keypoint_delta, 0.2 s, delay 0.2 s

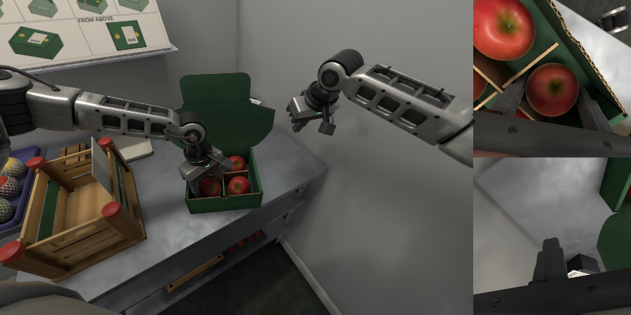R 182 324 439, -9 92 38, -97 2 -26, 0. L -82 448 306, 9 99 -9, -71 0 -71, 68. Base. Head 13 46. Camera 497, 0 72 70, 100 0 0

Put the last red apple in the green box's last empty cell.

R500500500505500501496500499 L500501501490500490510500510 B500500500
